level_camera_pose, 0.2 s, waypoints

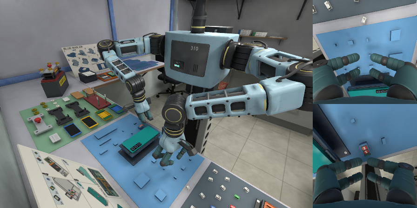R -58 464 601, 15 99 7, -44 0 90, 8, tips 19 -12 109, 19 12 109, -19 12 109, -19 -12 109. L 56 439 340, 1 100 1, -79 1 -61, 19, tips 19 18 110, 19 -18 109, -19 -18 109, -19 18 109. Base. Camera 506, 0 52 86, 100 0 0
R486616400515599507456500590008t500500500i500500500m500500500r500500500 L514610335501600501421501439019t500500500i500500500m500500500r500500500 B500500500

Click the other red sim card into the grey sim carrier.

R487614397535593487533500594008
